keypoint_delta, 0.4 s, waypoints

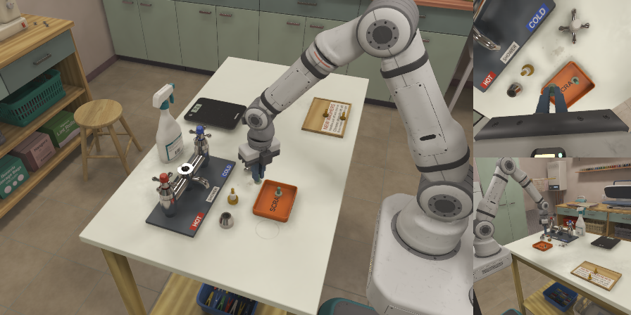R 52 788 814, -1 100 0, 87 1 49, 9. Base. Camera 900, -1 66 75, 100 1 0

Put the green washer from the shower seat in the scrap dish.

R553526488505500503499500497 B500500501
